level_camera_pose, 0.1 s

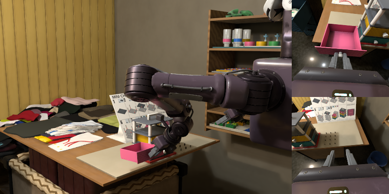R 385 381 1510, -55 61 56, 72 1 70, 36. L 34 438 1196, -49 71 51, 72 0 70, 16. Base. Camera 554, 0 17 99, 100 0 0
R596595627445561556572501570036 L508610549451571551572500570016 B500500500

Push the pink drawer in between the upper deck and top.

L519605550450571550571500571000
